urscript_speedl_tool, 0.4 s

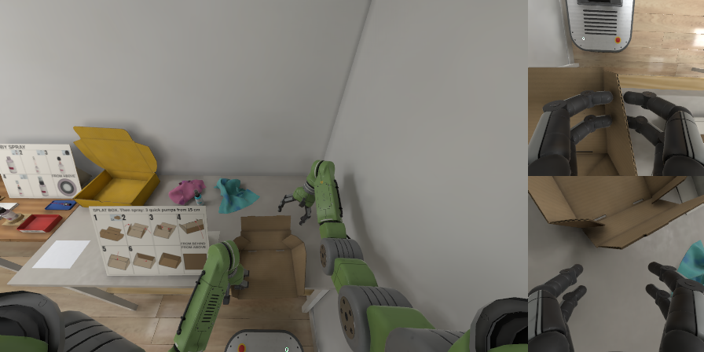R 126 684 455, -40 90 -17, -85 -29 43, 92, tips 18 -55 147, 18 54 146, -18 54 147, -18 -55 147. L -116 765 199, 0 100 0, -100 0 0, 12, tips 19 16 130, 18 -12 130, -18 -12 130, -18 13 131. Base. Camera 786, 0 70 72, 100 0 0

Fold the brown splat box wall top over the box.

speedl(in_tool([0.000, 0.000, 0.000, 0.00, 0.00, 0.00]), a=5) # right
rq_move(68) # right
set_thumb([0.000, 0.000, 0.000]) # right
set_index([0.000, 0.000, 0.000]) # right
set_middle([0.000, 0.000, 0.000]) # right
set_ring([0.000, 0.000, 0.000]) # right
speedl(in_tool([0.000, -0.009, -0.002, 0.00, 0.00, 0.00]), a=5) # left
rq_move(244) # left
set_thumb([0.000, -0.014, 0.000]) # left
set_index([0.000, -0.004, 0.002]) # left
set_middle([0.000, 0.007, -0.001]) # left
set_ring([0.000, 0.002, 0.000]) # left
set_base([0.000, 0.000, 0.000])
